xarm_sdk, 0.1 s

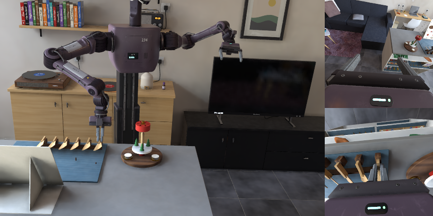R 439 -285 51, 28 -9 -96, 31 95 0, 7. L 274 552 420, 79 -30 -53, -32 -95 5, 110. Base. Camera 2029 -567 855, -87 34 -36, 34 94 5
right.set_servo_cartesian([438.8, -285.4, 50.8, -180.0, 16.9, 161.7])
right.set_gripper_position(54)
left.set_servo_cartesian([274.2, 551.7, 420.0, 174.2, -57.9, -13.9])
left.set_gripper_position(850)
base.move(0.0, 0.0, 0.0)

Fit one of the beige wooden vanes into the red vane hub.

right.set_servo_cartesian([438.3, -286.1, 57.4, -180.0, 16.9, 161.7])
right.set_gripper_position(0)
left.set_servo_cartesian([274.1, 551.6, 420.0, 174.2, -57.9, -13.9])
base.move(0.0, 0.1, 0.0)
